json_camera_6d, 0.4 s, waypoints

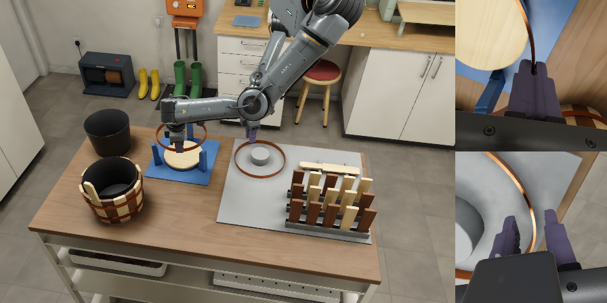R 103 -62 1666, 2 78 62, -33 -58 74, 30. L -186 -10 1447, -1 65 76, 2 76 -65, 4. Base. Camera 1155, 1 -72 -69
{"right": {"position": [0.103, -0.062, 1.666], "rotation": [-0.943, 0.224, -0.247, -0.333, -0.583, 0.741], "gripper": 0.030}, "left": {"position": [-0.186, -0.010, 1.447], "rotation": [1.000, -0.007, 0.022, 0.020, 0.758, -0.652], "gripper": 0.004}, "base": [0.000, 0.000, 0.000]}

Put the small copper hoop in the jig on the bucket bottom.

{"right": {"position": [0.103, -0.062, 1.666], "rotation": [-0.943, 0.223, -0.247, -0.333, -0.583, 0.741], "gripper": 0.030}, "left": {"position": [-0.185, 0.028, 1.485], "rotation": [1.000, -0.010, 0.020, 0.020, 0.786, -0.619], "gripper": 0.000}, "base": [0.000, 0.000, 0.000]}
